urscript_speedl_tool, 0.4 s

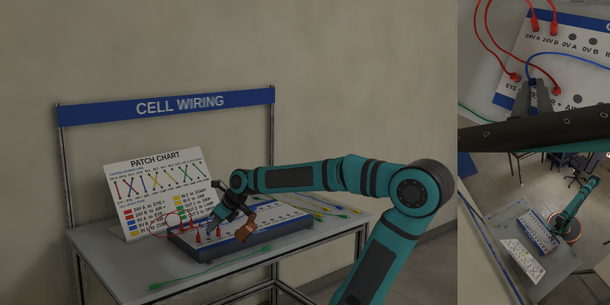R -72 606 1383, -53 81 25, 43 0 90, 11. Camera 694, 0 24 97, 100 2 0

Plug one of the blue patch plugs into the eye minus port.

speedl(in_tool([-0.013, -0.001, 0.018, 0.00, 0.00, 0.00]), a=5)
rq_move(255)
